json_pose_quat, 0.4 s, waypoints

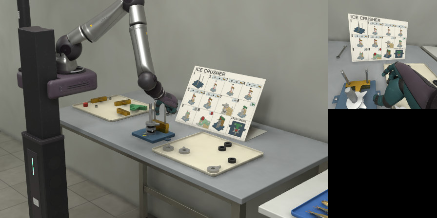R 333 -331 134, 20 41 -89, 89 -45 -1, 38, tips 16 10 124, 15 83 126, 6 43 74, -10 41 64, -22 39 58. Base. Camera -1142 -1862 813, 66 69 -30, 72 -69 0
{"arm": {"position": [0.333, -0.331, 0.134], "rotation": [0.125, -0.828, -0.509, -0.197], "gripper": 0.038, "thumb": [0.016, 0.010, 0.124], "index": [0.015, 0.083, 0.126], "middle": [0.006, 0.043, 0.074], "ring": [-0.010, 0.041, 0.064], "little": [-0.022, 0.039, 0.058]}, "base": [0.000, 0.000, 0.000]}

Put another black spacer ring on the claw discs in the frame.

{"arm": {"position": [0.382, -0.475, 0.092], "rotation": [0.108, -0.865, -0.445, -0.207], "gripper": 0.037, "index": [0.015, 0.082, 0.125], "ring": [-0.010, 0.040, 0.066], "little": [-0.021, 0.039, 0.059]}}
